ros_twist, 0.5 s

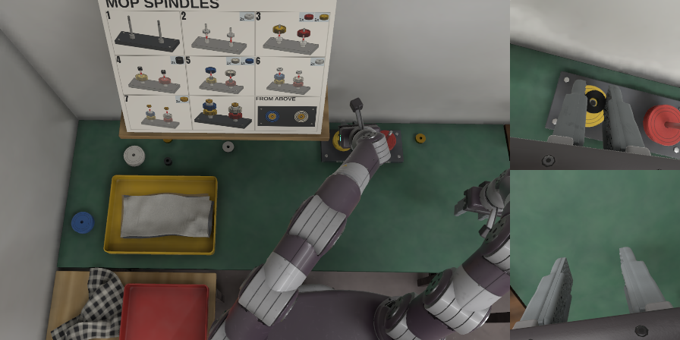R 318 -419 131, -1 0 -100, 26 96 0, 49. L 572 -143 144, 60 0 -80, -1 -100 -1, 21. Base. Camera 79 144 1287, 32 -2 -95, -8 -100 -1

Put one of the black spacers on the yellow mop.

right_twist: {linear: {x: 0.000, y: 0.000, z: 0.000}, angular: {x: 0.00, y: 0.00, z: 0.00}}
right_gripper: {position: 0.049}
left_twist: {linear: {x: 0.000, y: -0.001, z: -0.013}, angular: {x: 0.00, y: 0.00, z: 0.00}}
left_gripper: {position: 0.000}
cmd_vel: {linear: {x: 0.000, y: 0.000}, angular: {z: 0.000}}
